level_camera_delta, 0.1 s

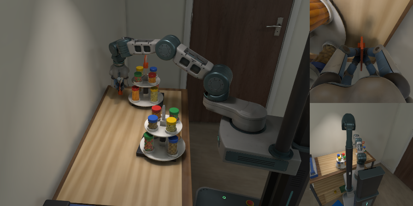R -185 728 1394, -3 97 24, -77 -18 62, 4, tips 0 -11 156, 12 0 156, 0 12 156, -11 0 156. Base. Camera 806, 1 51 86, 100 -2 0

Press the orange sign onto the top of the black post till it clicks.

R482494481499490499496t500537467i450500444m500451445r549500445 B500500500
